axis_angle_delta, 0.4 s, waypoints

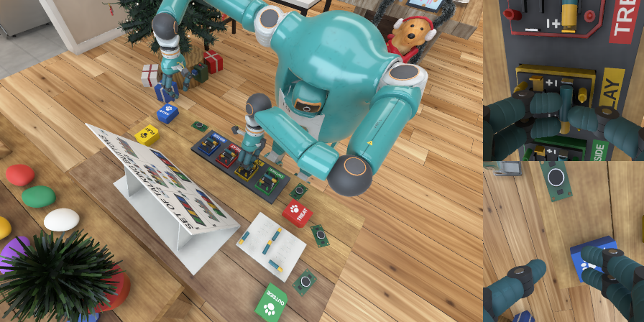R 390 -381 132, 0 1 -100, 100 -1 0, 32, tips 0 -25 145, 12 24 147, -12 25 147. L 392 2 39, 15 9 -98, -98 -12 -16, 4, tips 0 12 130, 12 -9 131, -12 -9 131. Base. Camera 757 289 711, -43 -39 -82, -70 71 4

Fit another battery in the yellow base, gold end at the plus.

right position: 0.0 0.0 0.0; gripper: 3.2; thumb: 0.0 0.0 0.0; index: 0.0 0.0 0.0; middle: 0.0 0.0 0.0
left position: 0.0 0.0 -0.7; gripper: 0.0; thumb: 0.0 -0.5 -0.3; index: 0.0 0.4 -0.2; middle: 0.0 0.4 -0.2
base: 0.0 0.0 0.0
